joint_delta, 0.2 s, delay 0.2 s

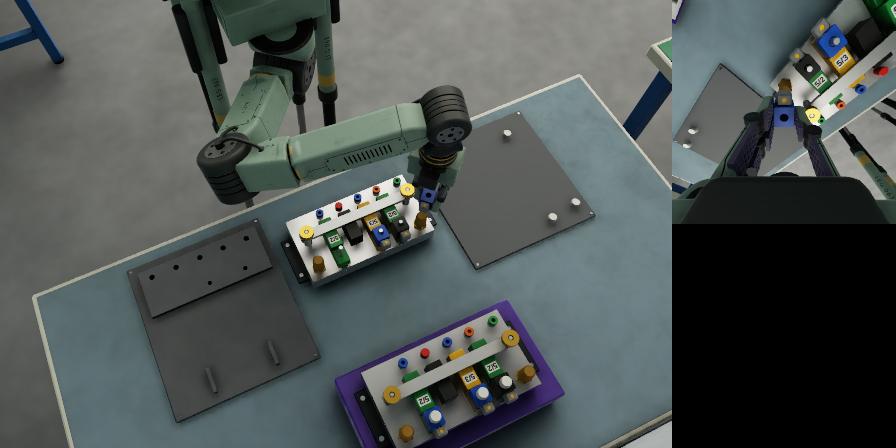R joints 41 108 -66 107 -65 106 -59, 630 124 133, 0 1 -100, -73 -68 -1, 25. Torso joints 573. Base. Camera 1079 -246 1149, -41 17 -90, 41 91 -2

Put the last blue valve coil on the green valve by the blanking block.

R660511514504518514070475 B500500500
